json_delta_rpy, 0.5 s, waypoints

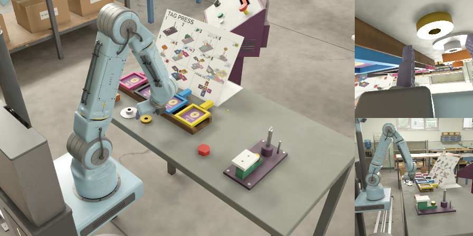R 399 70 39, 13 50 -86, -97 25 0, 61. Base. Camera -394 -836 952, 56 55 -62, 70 -72 0

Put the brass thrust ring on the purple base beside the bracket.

{"arm": {"position": {"x": -4.9, "y": 1.2, "z": -23.3}, "rotation": {"roll": 0.0, "pitch": 0.0, "yaw": -0.1}, "grip": 0.71}, "base": {"forward": 0.1, "left": -0.1, "turn_left": 0.0}}
